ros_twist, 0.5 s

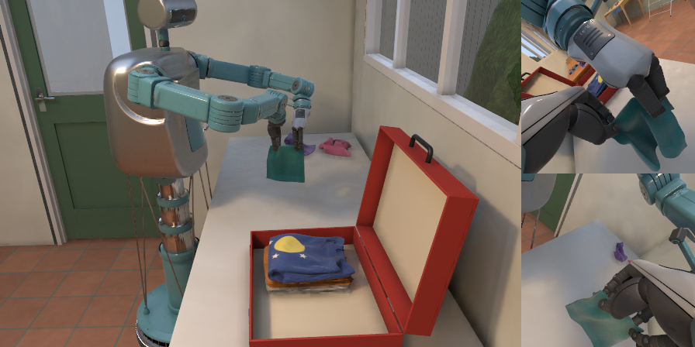R 419 -2 232, 0 -1 -100, 0 100 -1, 4, tips 15 38 123, 19 58 125, 4 58 124. L 505 -4 233, 0 0 -100, 0 100 0, 3, tips 17 -39 123, 20 -58 125, 4 -56 124. Base. Camera 561 -1509 749, -12 92 -38, 99 11 -5

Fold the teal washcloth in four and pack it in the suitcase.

right_twist: {linear: {x: 0.000, y: 0.000, z: 0.000}, angular: {x: 0.00, y: 0.00, z: 0.00}}
right_gripper: {position: 0.000}
right_thumb: {thumb_x: 0.000, thumb_y: 0.000, thumb_z: 0.000}
right_index: {index_x: 0.000, index_y: 0.000, index_z: 0.000}
right_middle: {middle_x: 0.000, middle_y: 0.000, middle_z: 0.000}
left_twist: {linear: {x: 0.000, y: 0.000, z: 0.000}, angular: {x: 0.00, y: 0.00, z: 0.00}}
left_gripper: {position: 0.000}
left_thumb: {thumb_x: 0.000, thumb_y: 0.000, thumb_z: 0.000}
left_index: {index_x: 0.000, index_y: 0.000, index_z: 0.000}
left_middle: {middle_x: 0.000, middle_y: 0.000, middle_z: 0.000}
cmd_vel: {linear: {x: 0.055, y: -0.315}, angular: {z: -0.121}}
